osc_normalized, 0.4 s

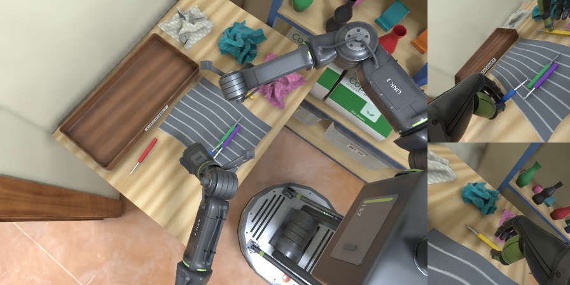R 541 -226 56, 1 0 -100, 2 -100 0, 30, tips 15 25 125, 21 69 125, 4 69 125, -13 70 122, -27 71 109. L 498 59 73, 0 1 -100, -96 29 0, 8, tips 14 -34 124, 21 -58 125, 4 -57 125, -13 -55 122, -28 -55 109. Base. Camera 375 176 933, 14 -21 -97, -81 -59 1

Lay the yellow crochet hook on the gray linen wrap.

[0.009, -0.037, -0.045, 0.002, 0.000, -0.154, 0.39, 0.000, 0.000, 0.000, 0.000, 0.000, 0.000, 0.000, 0.000, 0.000, 0.000, 0.000, 0.000, 0.000, 0.000, 0.000, 0.009, -0.010, -0.009, -0.002, 0.002, 0.132, 1.00, 0.000, 0.000, 0.000, 0.000, 0.000, 0.000, 0.000, 0.000, 0.000, 0.000, 0.000, 0.000, 0.000, 0.000, 0.000, 0.000, 0.000, 0.000]
